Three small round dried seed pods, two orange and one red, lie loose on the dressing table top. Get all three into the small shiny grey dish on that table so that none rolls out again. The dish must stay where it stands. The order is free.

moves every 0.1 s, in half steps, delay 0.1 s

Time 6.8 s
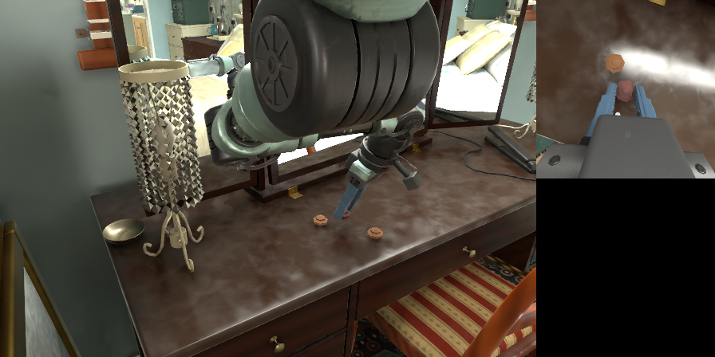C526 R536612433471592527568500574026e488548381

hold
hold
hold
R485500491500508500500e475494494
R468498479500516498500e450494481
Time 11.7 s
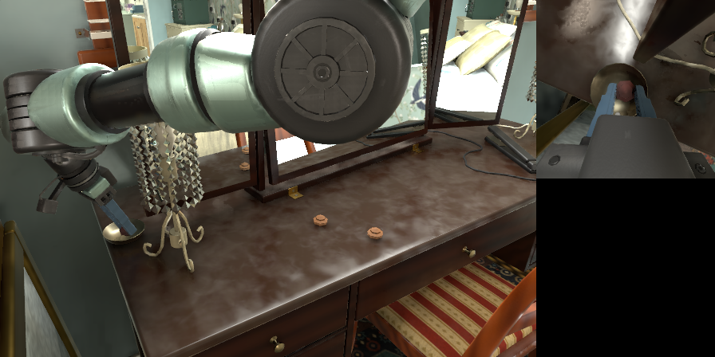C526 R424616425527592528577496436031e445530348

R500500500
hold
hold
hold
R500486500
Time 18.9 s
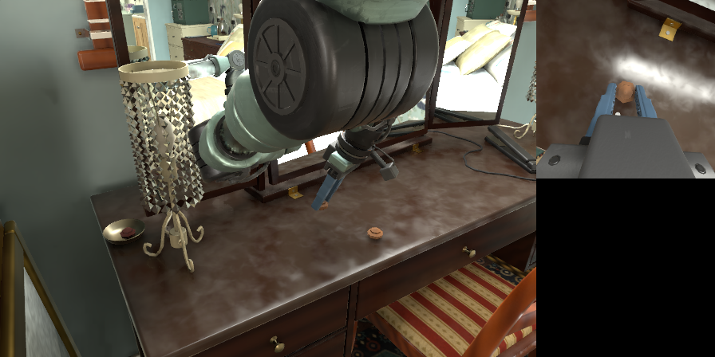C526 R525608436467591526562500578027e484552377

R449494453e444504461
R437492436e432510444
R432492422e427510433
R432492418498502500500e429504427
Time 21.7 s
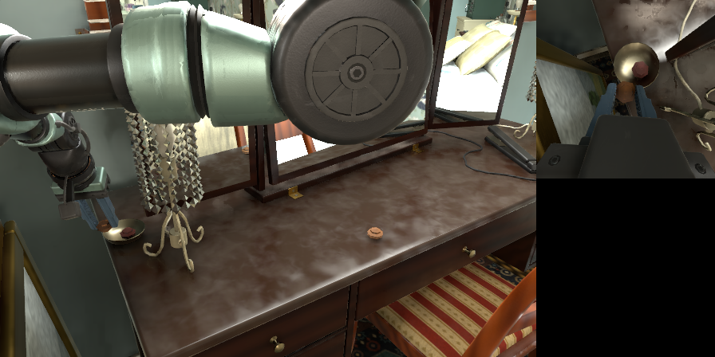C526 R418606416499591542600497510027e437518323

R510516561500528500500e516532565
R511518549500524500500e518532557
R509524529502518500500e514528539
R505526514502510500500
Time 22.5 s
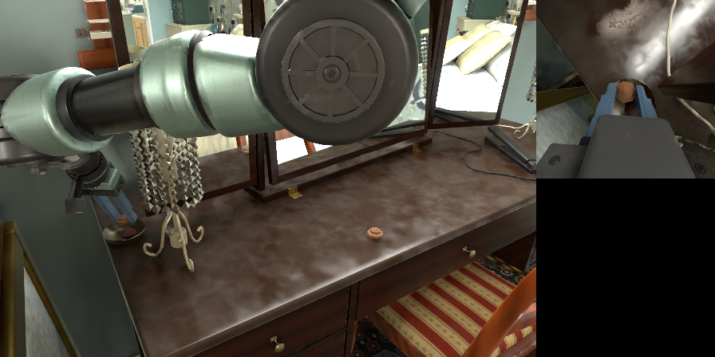C526 R421614432511591541599496483027e442530341

R505508493
R505508493500500500510
R504504496500500500505
hold
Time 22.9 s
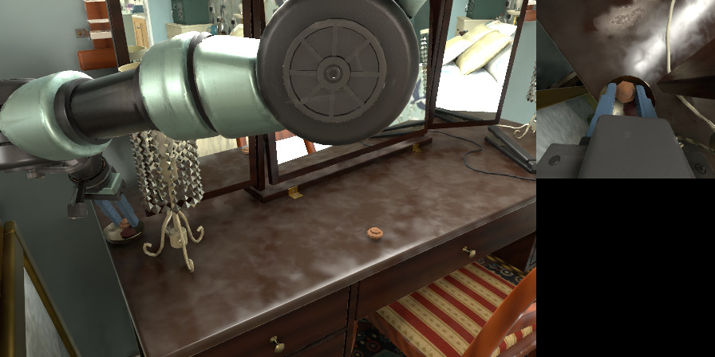C526 R421616431510591541599496483028e442531340

hold
hold
hold
R500488496
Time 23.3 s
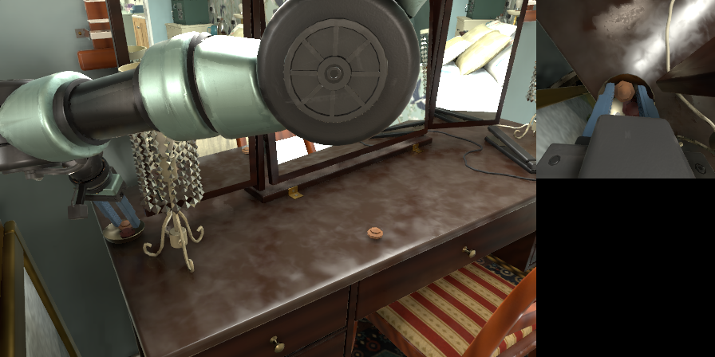C526 R422616431510591541599496483032e442531340

R497474492
R492462481496494500500
R489458465494488501500
R488466437492484501500e481450450
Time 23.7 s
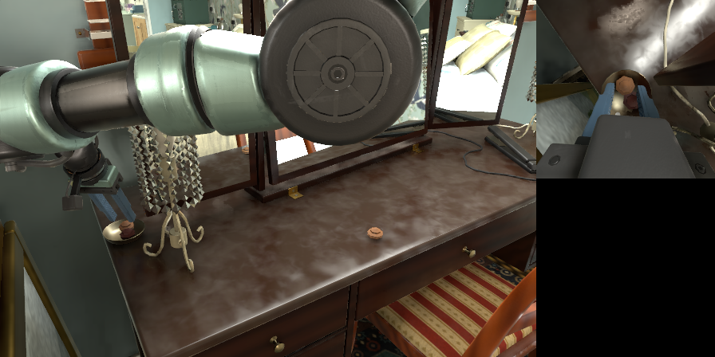C526 R420610427508591540599497487032e440527337

R491478410488480499500
R504486399488478499500
R518490400490480501500e494450422
R535492402490484501500e501448428
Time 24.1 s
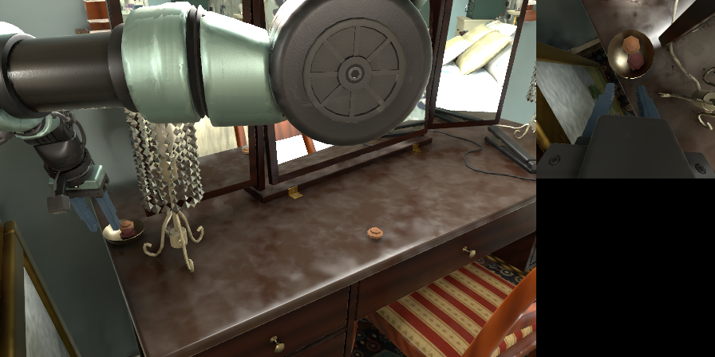C526 R420605408502594533600497502032e437516322

R547496407490486499500e506450437
R562498418492486499500e509454447
R573498429492486499500e510458459
R585498439492488499500e509464473
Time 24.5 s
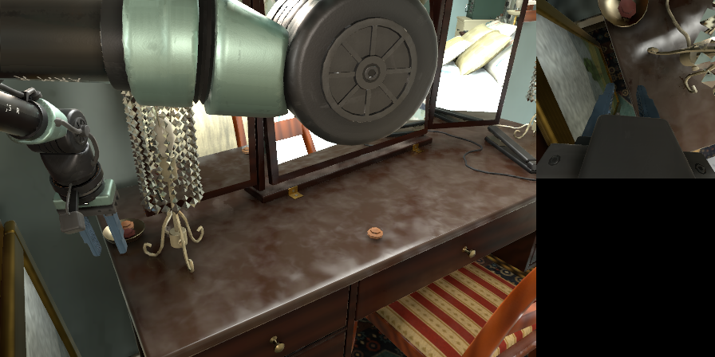C526 R432604389498596528599498514032e438505308

R592500451494490499500e508476481
R597502464494492499500e503494494
R602502478494492501500e497508510
R606500492496492500500e493520527
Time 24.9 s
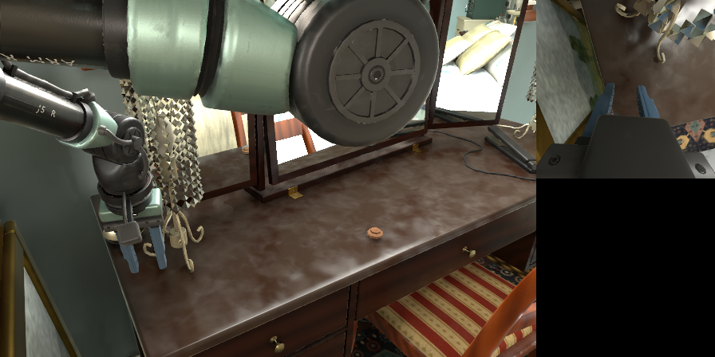C526 R449604379497597523598498520032e439500303

R606502500496492498503e488532537
R603502510496494498500e488544557
R602502520498496500504e489548577
R601504526498496500500e495550597
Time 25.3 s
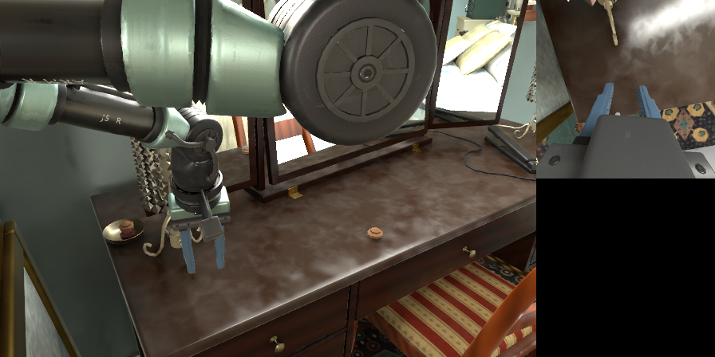C526 R475604379495598520597500526039e437507311

R600504532498496498503
R596502541
R595502547498498500504
R593504551498498500500e544544620
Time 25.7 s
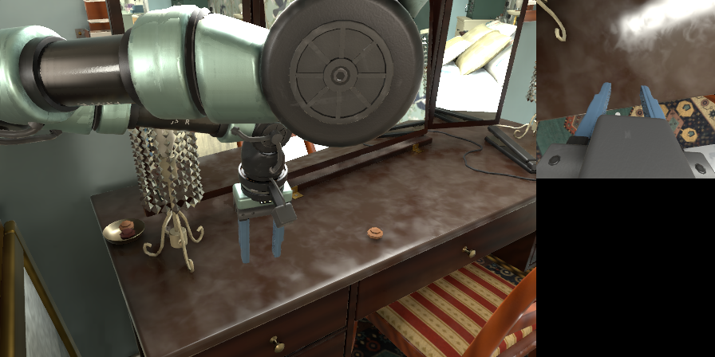C526 R497605387495598519596500528046e438518334

R590506554500498500503e553534611
R588506556
R586504558500500500503
R586504560
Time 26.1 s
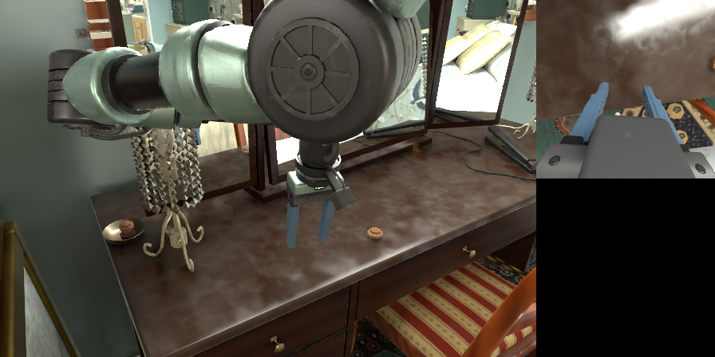C526 R517606399494598518596501529052e450527359

R584506562e576518575
R586506562e579512569
R586506560e580512558
R582508554e579510549
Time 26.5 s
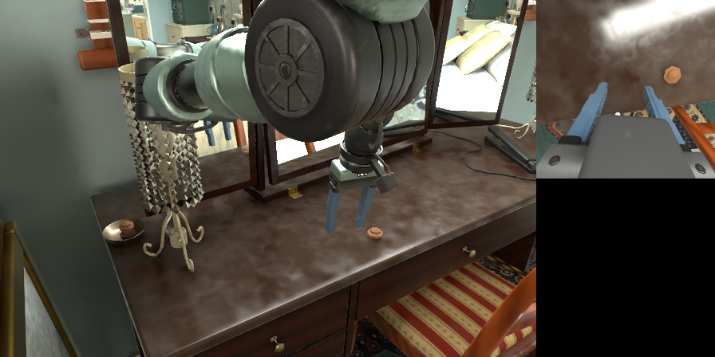C526 R536607413494598518596501529052e467532376

R575506547e574506539
R556504535502500498500e553504525
R536504523
R517502510
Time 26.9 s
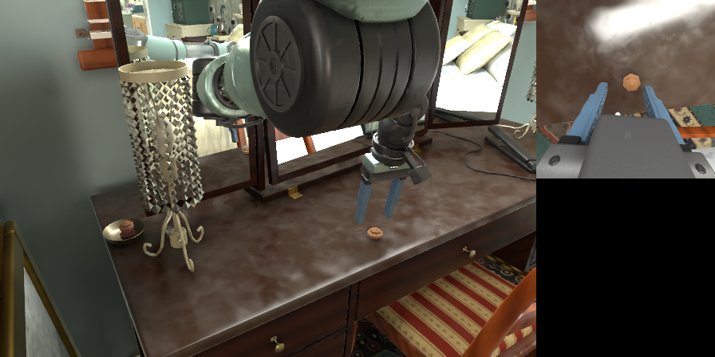C526 R550609422494598518595500530052e483534385

R504500504
hold
hold
R500514500500500500491
R500528500
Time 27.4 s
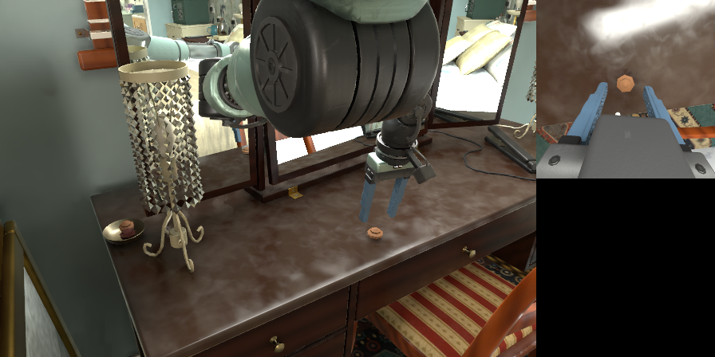C526 R552609423495598518596500530052e485534386

R500536500
R500538500
R500530500
R500520498
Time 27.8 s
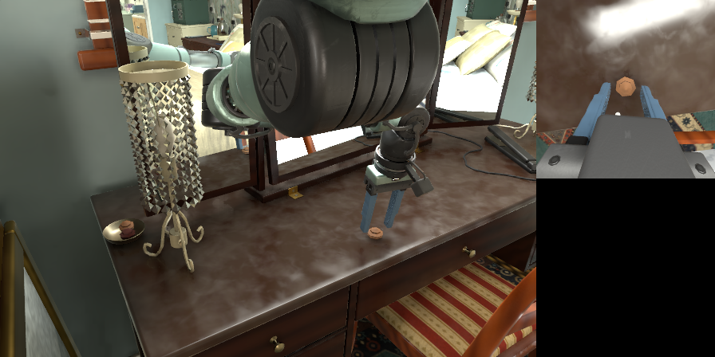C526 R552616423494598518596500530043e487538385

hold
hold
R500500502500500500480
hold
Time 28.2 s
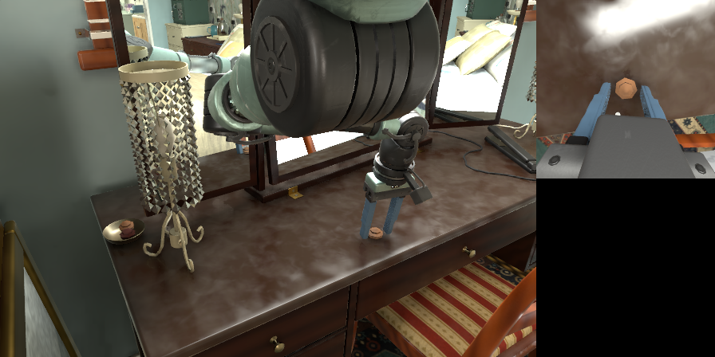C526 R552618422494598518596500530043e487539385

hold
hold
R500500500500500500494
R500498500
R500494500
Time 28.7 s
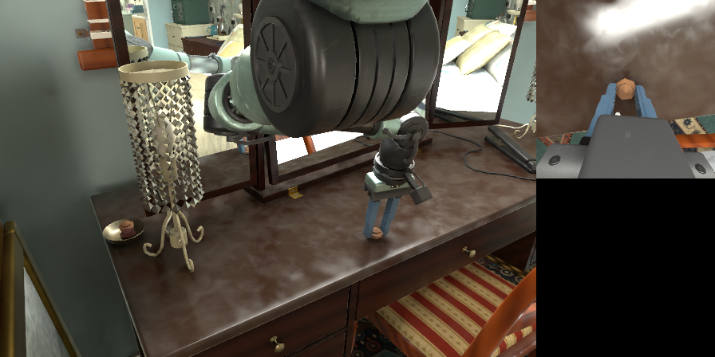C526 R552618423494598518596500529026e487539385

R500480500e496484504
R500466500e495476507
R500458498
R498458500
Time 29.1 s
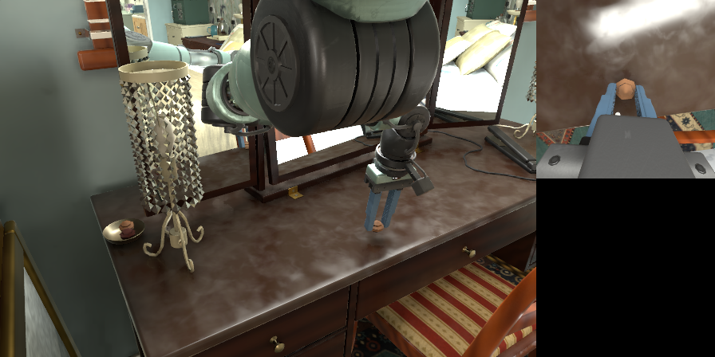C526 R552613423494598518596500529026e486536385

R500474500
hold
hold
hold
R485498491
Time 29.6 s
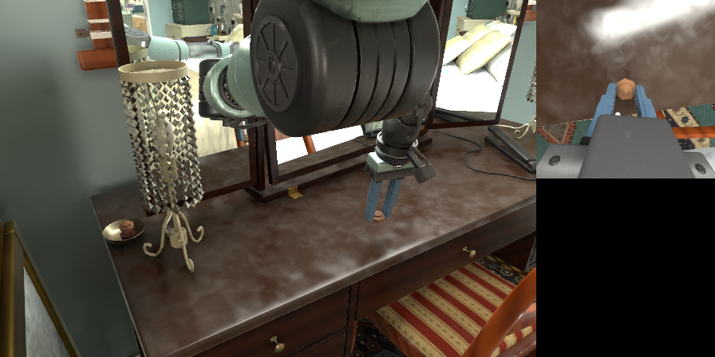C526 R552609423494598518596500530026e486534386

R468496479
R444494465500504500500
R425492455500506500500e422486461
R415490450500508500500e417480452
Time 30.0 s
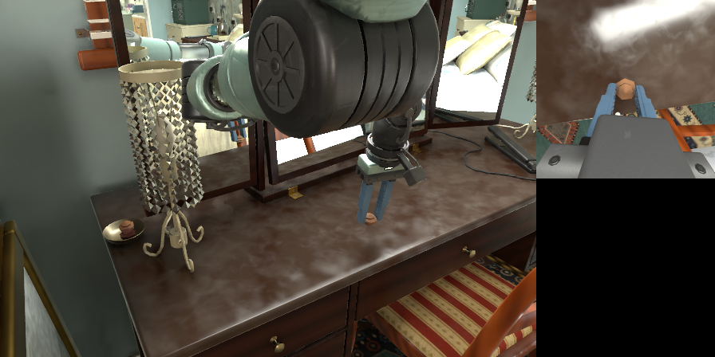C526 R545608418495598518596500528026e478534382

R413492448498510502500e416482442
R413494448498512502500e419476436
R412494446498514502500
R412494446500516502500
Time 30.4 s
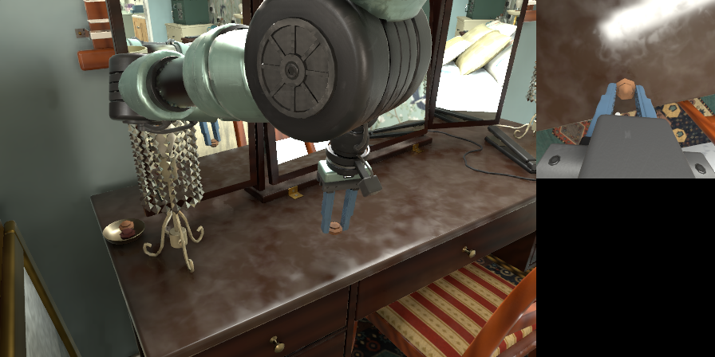C526 R526606407496598519598500521026e459529370

R412496446500516502500
R412496446500518502500e440460401
R414496446498518500500e448448397
R412496446498520500500e459442391
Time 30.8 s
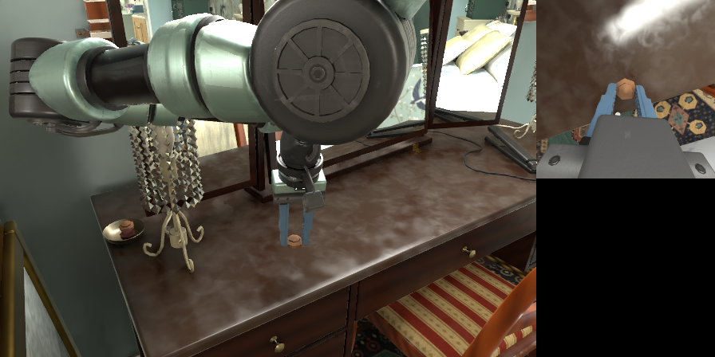C526 R507605395497598520600501508026e444522349

R410498446500522502500e471444388
R411498450500522502500e483440391
R409498455500524502500e496436400
R406498461500526502500e508434417
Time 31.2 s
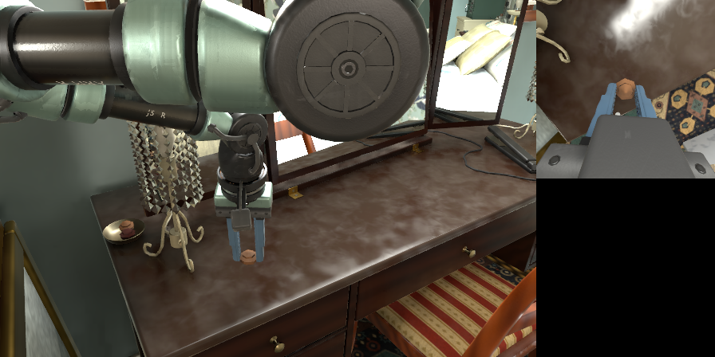C526 R487604384500598520600502492026e437509325

R403500469500526502500e514436434
R400500482500526502500e513458445
R399498494500528502500e510484455
R398500508500530502500
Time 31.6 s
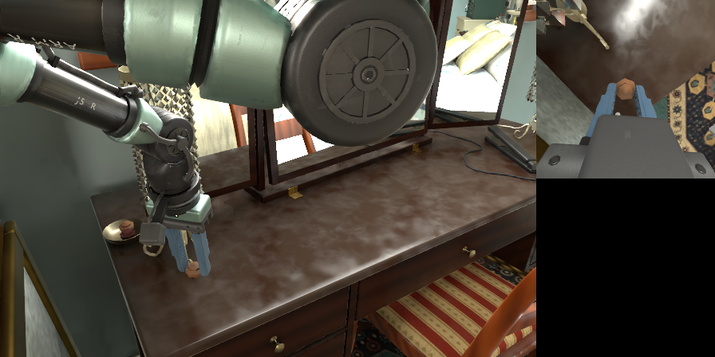C526 R466604377503598520596503473026e439497308

R402502524500532504500
R408502541500532504500
R413502555502534502500
R422504564502534502500e488542543
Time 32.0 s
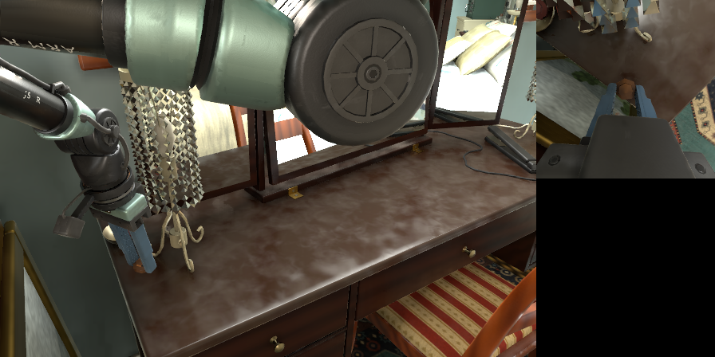C526 R446604380506598520589504454026e439499307

R431506571500534504500e490544561
R436506581500534504500e493548577
R442506582500534504500e500548580
R451508579502534504500
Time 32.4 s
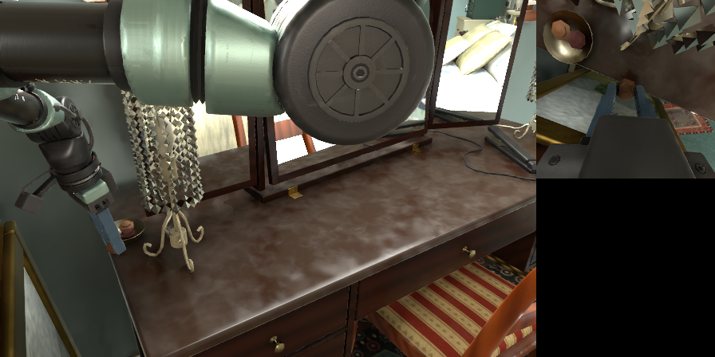C526 R428605398511598518572505431026e437509320

R461510576502532504500
R469510571500528504500
R474512565500526504500e529528590
R481514554502522504500
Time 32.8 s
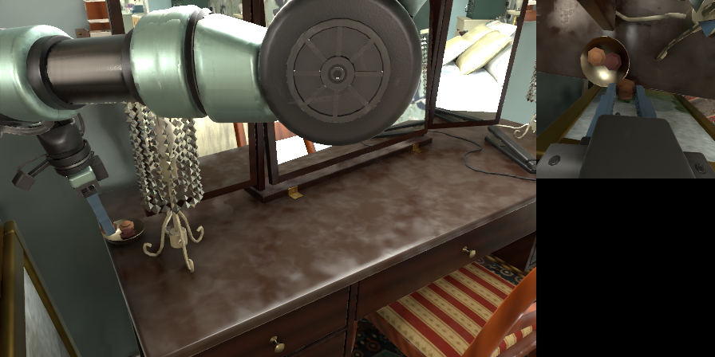C526 R419607414514598516554506416026e440519339

R486518544502518504500
R493524527500512502500
R497526512500508502500
R498522504
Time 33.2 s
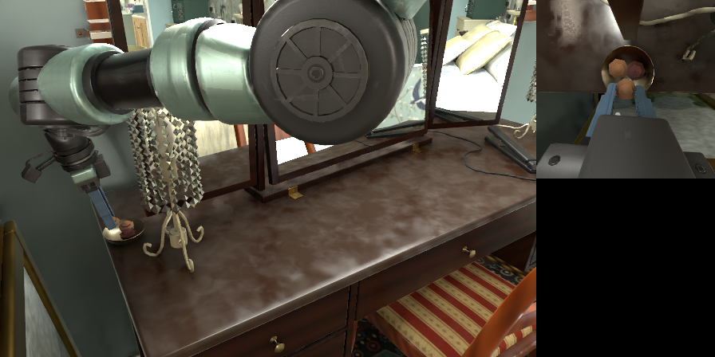C526 R417611424515598514541507409026e447526354

R500516500
R504514502
R506512503500500500510
R506506503500500500505
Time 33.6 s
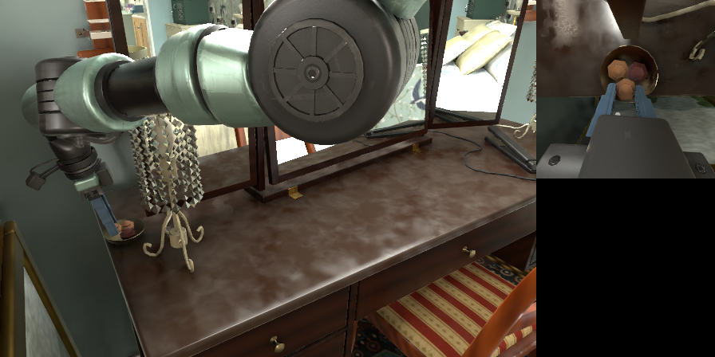C526 R417615424514598515540508409026e449529356

R502502502
hold
hold
hold
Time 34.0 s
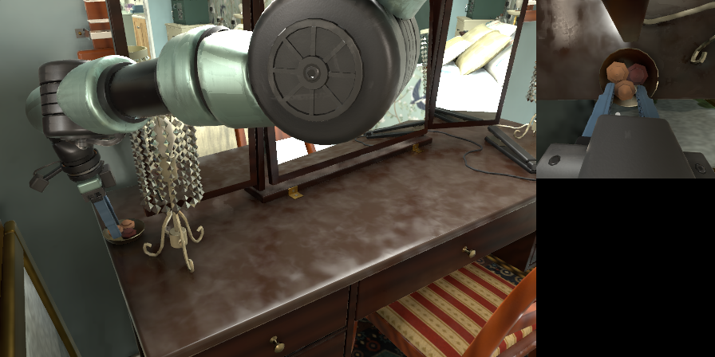C526 R418616425514598515540508408031e449529357

R500484498
R498464496500500500518
R493440493
R493420487500500498540e477446468
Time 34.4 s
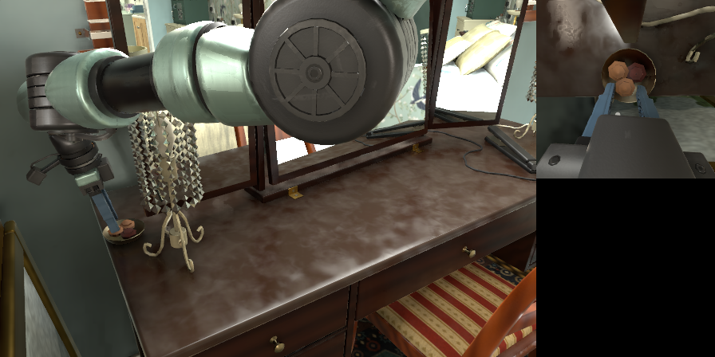C526 R417612424514598515540508408031e447527355

R496410476500500498535e474434456
R501410468
R505416465
R505428465
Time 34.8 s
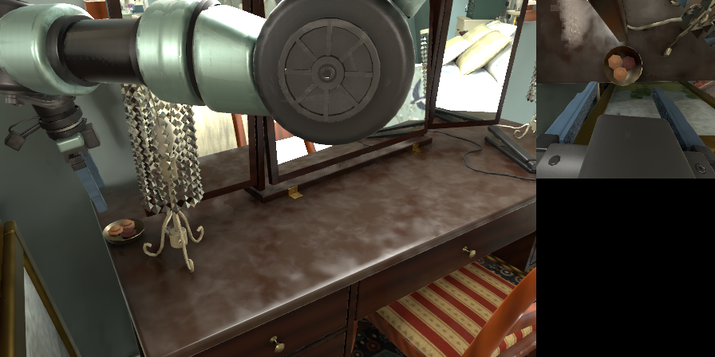C526 R417591419514598515540508409080e441514345

R505450471
R504468482
R501486492
R500496498
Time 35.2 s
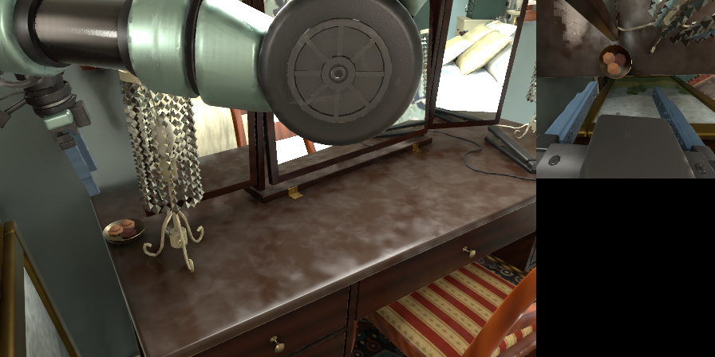C526 R418581413515598515540508409080e439506336

hold
hold
hold
hold
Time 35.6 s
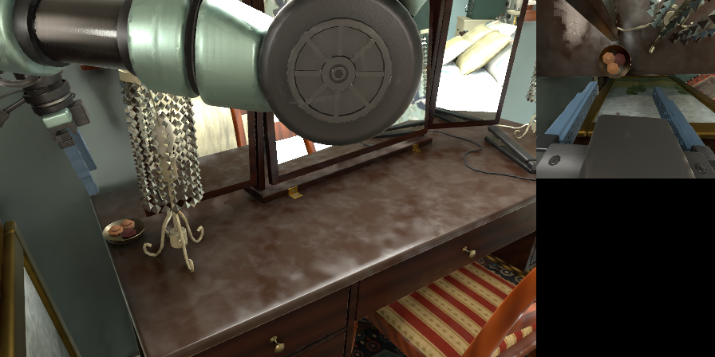C526 R418581413515598515540508409080e439506336

hold
hold
hold
hold
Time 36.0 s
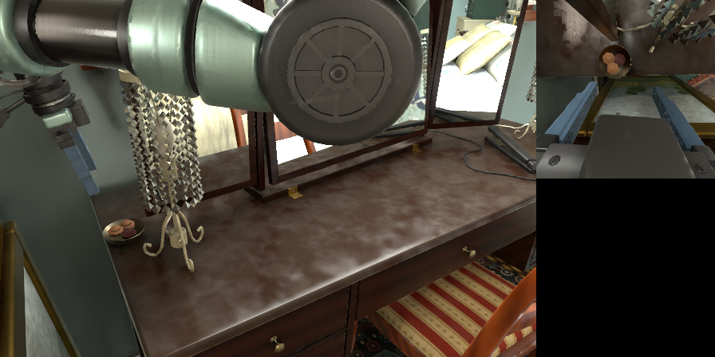C526 R418581413515598515540508408080e439506336

done
